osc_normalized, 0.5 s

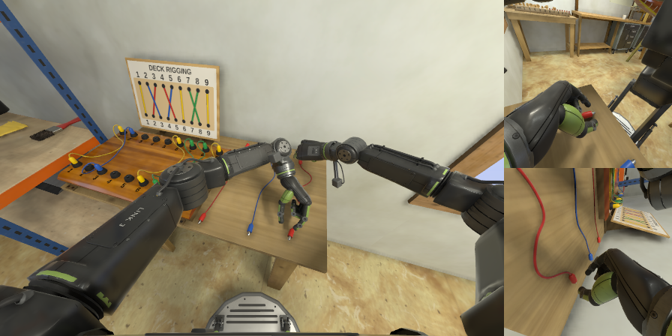R 628 -217 49, 68 -13 -72, 18 98 -2, 16, tips 15 25 124, 15 68 125, 6 44 74, -10 41 66, -21 39 60. L 334 -112 53, -62 31 -72, 45 89 -1, 16, tips 15 -25 124, 16 -69 125, 6 -43 74, -10 -40 66, -21 -39 60. Base. Head 0 46. Camera 105 -2 525, 69 0 -72, 0 -100 0

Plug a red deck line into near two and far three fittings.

[0.023, 0.028, -0.176, 0.025, -0.029, -0.042, 0.68, 0.000, 0.000, 0.000, 0.000, 0.000, 0.000, 0.000, 0.000, 0.000, 0.000, 0.000, 0.000, 0.000, 0.000, 0.000, -0.020, -0.068, -0.202, -0.014, -0.032, 0.013, 0.67, 0.000, 0.000, 0.000, 0.000, 0.000, 0.000, 0.000, 0.000, 0.000, 0.000, 0.000, 0.000, 0.000, 0.000, 0.000, 0.000, 0.000, 0.000, 0.000, 0.000]
